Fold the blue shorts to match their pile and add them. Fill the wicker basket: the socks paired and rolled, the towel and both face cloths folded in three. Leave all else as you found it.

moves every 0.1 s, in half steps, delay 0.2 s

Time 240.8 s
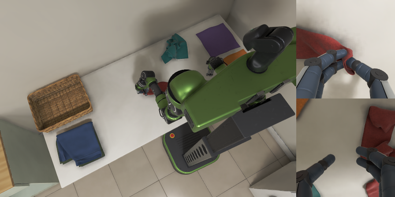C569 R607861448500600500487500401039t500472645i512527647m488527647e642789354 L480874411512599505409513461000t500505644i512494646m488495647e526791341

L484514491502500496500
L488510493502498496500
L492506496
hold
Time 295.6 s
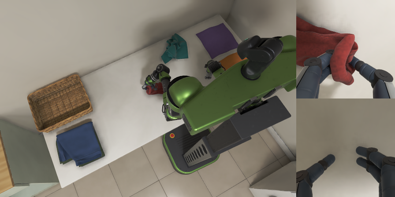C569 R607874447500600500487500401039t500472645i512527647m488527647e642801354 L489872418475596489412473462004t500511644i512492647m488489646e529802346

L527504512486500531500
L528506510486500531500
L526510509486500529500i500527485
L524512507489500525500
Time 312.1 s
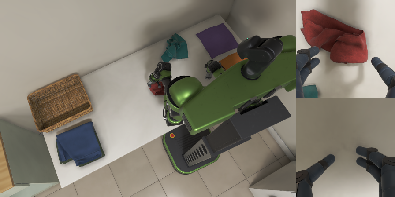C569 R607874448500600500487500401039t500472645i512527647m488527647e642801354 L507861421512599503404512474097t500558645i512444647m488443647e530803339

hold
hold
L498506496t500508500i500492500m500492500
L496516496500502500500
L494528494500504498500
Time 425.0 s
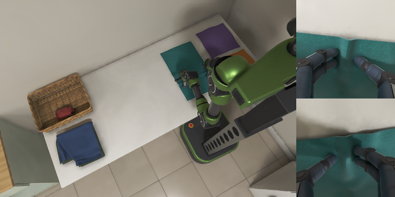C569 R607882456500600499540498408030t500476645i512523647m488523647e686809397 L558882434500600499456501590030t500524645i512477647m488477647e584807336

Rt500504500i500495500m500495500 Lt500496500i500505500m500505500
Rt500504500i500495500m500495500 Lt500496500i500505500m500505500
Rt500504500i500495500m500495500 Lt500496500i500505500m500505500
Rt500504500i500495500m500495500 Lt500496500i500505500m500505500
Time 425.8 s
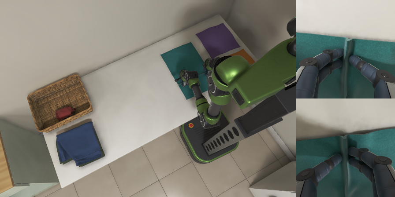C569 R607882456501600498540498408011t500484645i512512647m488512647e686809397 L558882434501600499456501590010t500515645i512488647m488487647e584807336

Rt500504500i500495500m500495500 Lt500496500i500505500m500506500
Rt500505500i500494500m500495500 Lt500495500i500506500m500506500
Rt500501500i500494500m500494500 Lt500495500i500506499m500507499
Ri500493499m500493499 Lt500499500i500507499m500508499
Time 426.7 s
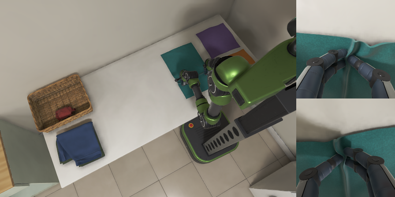C569 R607881456501600498540498408000t500488646i512505647m488504647e686809397 L558881433501600499456501590000t500511646i512495647m488495647e584807336

Lm500525485
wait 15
R502496498 L500496500
R502486500502500500500 L502488500
R502476500 L502476500502500502500
R502464502504500502500 L502464502
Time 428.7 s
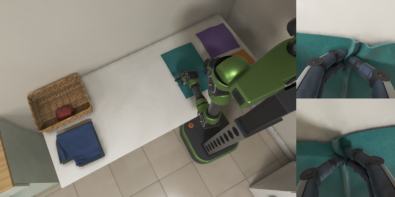C569 R607881456501600498540498408000t500489645i512504647m488504646e686809397 L558881433501600499456502590000t500510645i512496647m488496647e584807336

R502454502504500502500t500531481 L502454502504500502500
R504446504506500502500 L504446504504500502500
R504440508506500502500 L504438508506500502500
R503434510506500502500 L503432512508500502500
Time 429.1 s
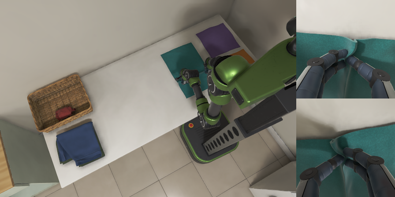C569 R607876456500600500540500408000t500489645i512504647m488504646e687809396 L558876434500600500456500590000t500510645i512496647m488496647e584807335

R503426514510500505500 L501426516510500505500
R501420518514500505500 L501422518512500507500
R501418524516502507500 L501420522514500507500
R500418528516502507500 L500418528516500507500
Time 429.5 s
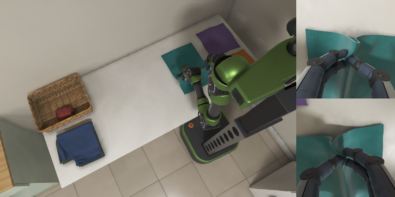C569 R607865459498600504540505409000t500489645i512504647m488504646e689808395 L558865436498600504456495590000t500510645i512496647m488496647e584807333

R500420532516502507500 L500420532516500507500
R500420534516502507500 L500420536516500509500
R498422538516502507500 L498422538516500509500
R498422538516502507500 L498422540516500507500
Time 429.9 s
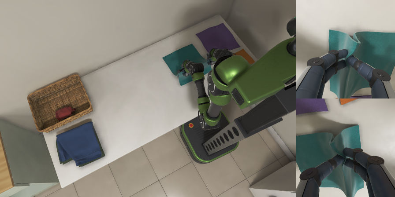C569 R607850464494599514539515409000t500489645i512503646m488504646e690808394 L558850441493599513457485589000t500510645i512496647m488496647e583807334

R498422538516502505500 L498422540516498507500
R498422538516502505500 L498422540516498507500
R498422538518502507500 L498422538516500509500
R498422538518500507500 L498422538516500509500
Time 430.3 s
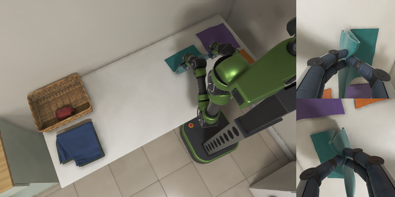C569 R606836471490597523537525411000t500489645i512503646m488503646e687809395 L557836449489597522457475587000t500510645i512497646m488496647e582807338

R500422538518500507500 L500424540516500507500
R500424540516500507500 L500424540516500507500
R498426542516500507500 L498424542516500507500
R498426542516500507500 L498426542516500509500
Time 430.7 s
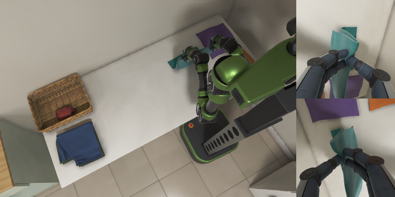C569 R606822478486594532536535413000t500489645i512503646m488503646e684809397 L557823456484594531458465584000t500510645i512497646m488496647e581808344

R498426542518500507500 L498426542516500509500
R498424542518500507500 L498426542516500509500
R498426542518500505500 L498424542516500507500
R498426542516502505500 L496424542516500507500
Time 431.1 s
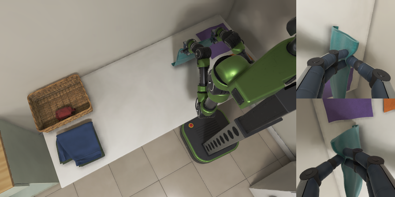C569 R605809486482589541534545417000t500489645i512503646m488503646e679809401 L556809464480589540460455580000t500510645i512497646m488496647e580809353

R496424542516502507500 L496424542518500507500
R496424540516500507500 L496424540518500509500
R496424538518500507500 L496424538516500509500
R496424536518500507500 L496422536516500509500
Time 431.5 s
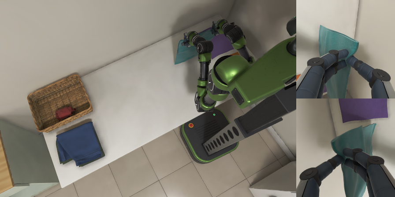C569 R604796494480584550532554422000t500489645i512503646m488503646e674809406 L555796473476584548462446575000t500510645i512497646m488496646e579809362

R496426532516500507500 L496426534516500507500
R496428530514500505500 L496430530514500507500
R496436528514500505500 L497438526512500505500
R497444524512500505500 L497444522512500505500
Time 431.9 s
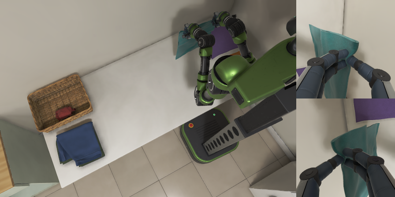C569 R603783502476578558530562428000t500489645i512503646m488503646e668807412 L554782480472578556465438570000t500510645i512497646m488496646e579807372

R497454518510500505500 L497452520510500505500
R497458514508500504500 L497458516510500505500
R499468512508500502500 L497468512
R500474508 L500474508506500502500
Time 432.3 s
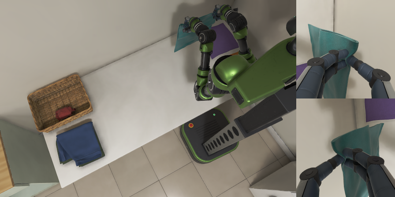C569 R603772507474573563528568432000t500489645i512503646m488503646e664806417 L553772485470573561467432566000t500510645i512497646m488496646e579806379

R500484504
hold
hold
hold
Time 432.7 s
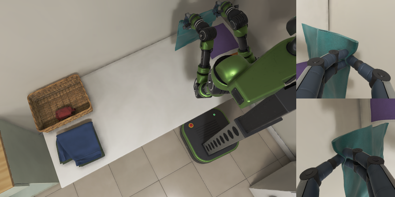C569 R602767509473571565527570434000t500489645i512503646m488503646e661805420 L553768487468571563468429563000t500510645i512497646m488496646e579805383

hold
hold
R502498496 L500498496
hold
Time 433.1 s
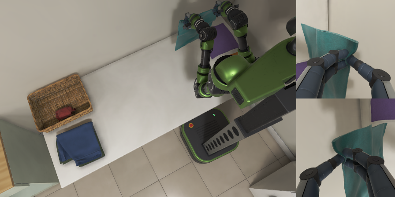C569 R602767509473571565527570434000t500489645i512503646m488503646e661805420 L553767487468571563468429563000t500510645i512497646m488496646e579805383

hold
hold
hold
hold
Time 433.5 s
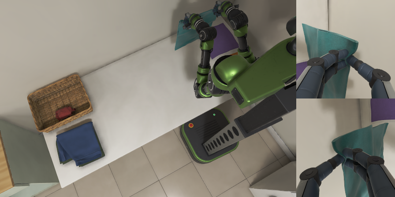C569 R602767509473571565527570434000t500489645i512503646m488503646e661805420 L553767487468571563468429563000t500510645i512497646m488496646e579805383

hold
hold
hold
hold
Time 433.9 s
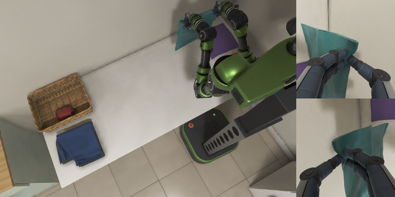C569 R602767509473571565527570434000t500489645i512503646m488503646e661805420 L553767487468571563468429563000t500510645i512497646m488496646e579805383

hold
hold
hold
hold
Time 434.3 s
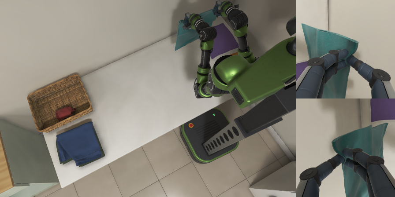C569 R602767509473571565527570434000t500489645i512503646m488503646e661805420 L553767487468571563468429563000t500510645i512497646m488496646e579805383

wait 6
B500502500
B500506500
L500498496 B500510500
L496498494500500500500 B500514500
B500519500
B500523500
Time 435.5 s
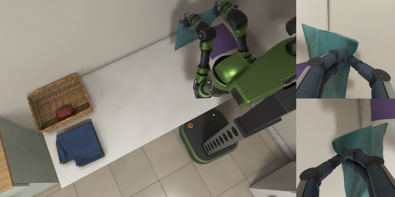C569 R601767508473571565527570434000t500489645i512503646m488503646e659805419 L552767486468571563469429563000t500510645i512497646m488496646e577805382

B500527500
B501531501
R498498496 B501535501
B500538500
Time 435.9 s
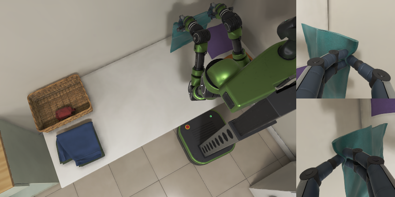C569 R592767504473571565527570434000t500489645i512503646m488503646e651805415 L543767482468571563468429563000t500510645i512497646m488496646e568805378

B500541500
B500545500
B500549500
B500552501
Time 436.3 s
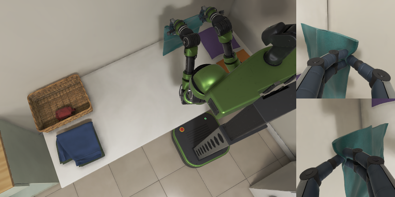C569 R576767497473571565527570434000t500489645i512503646m488503646e636805408 L527767475468571563468429563000t500510645i512497646m488496646e553805371

B501554501
B501557500
B501560500
L500498498 B500562501
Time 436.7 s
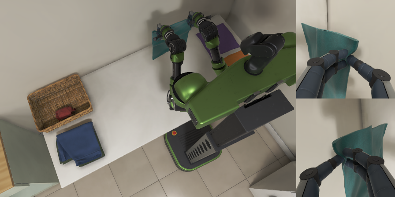C569 R556767488473571565527570435000t500489645i512503646m488503646e615805399 L507767466468571563468429563000t500510645i512497646m488496646e533805362

B500564501
B500566500
B501568500
B501570501
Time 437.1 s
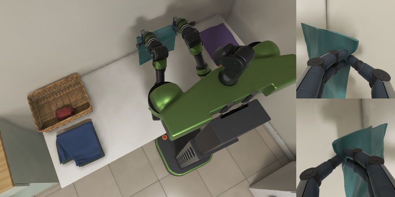C569 R531767477473571565528570435000t500489645i512503646m488503646e591805389 L482767455468571563468429563000t500510645i512497646m488496646e508805351

B501571501
B500571500
B500572500
B501573501
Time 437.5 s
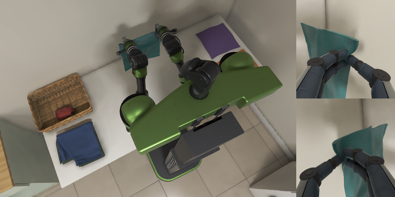C569 R503767465473571565528570435000t500489645i512503646m488503646e563805376 L454767443468571563468429563000t500510645i512497646m488496646e481805339

B501573501
B500573501
B500573500
B501572500
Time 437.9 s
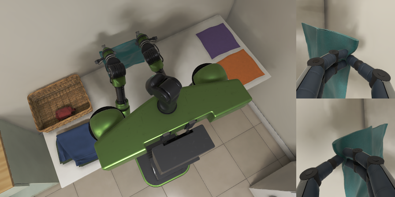C569 R474767452473571565528570435000t500489645i512503646m488503646e534805364 L425767430468571563468429563000t500510645i512497646m488496646e452805326

B501571501
B501570501
B500569500
B500568500
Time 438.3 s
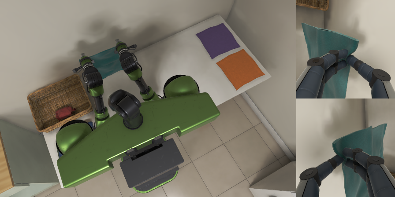C569 R445767439473571565528570435000t500489645i512503646m488503646e505805351 L396767417468571563468429563000t500510645i512497646m488496646e423805313

B500566501
B501564501
B501562501
B501559500
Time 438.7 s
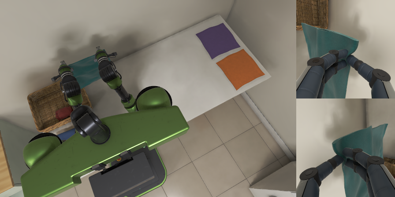C569 R418767427473571565528570435000t500489645i512503646m488503646e478805339 L369767404468571563468429563000t500510645i512497646m488496646e396805301

B500556500
B500554500
B500551501
B501548501
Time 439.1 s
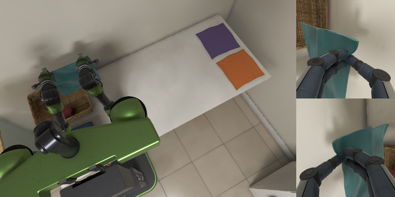C569 R394767416473571565528570435000t500489645i512503646m488503646e455805328 L345767394468571563468429563000t500510645i512497646m488496646e373805290

B501545500
B500541500
B500537500
B500534500
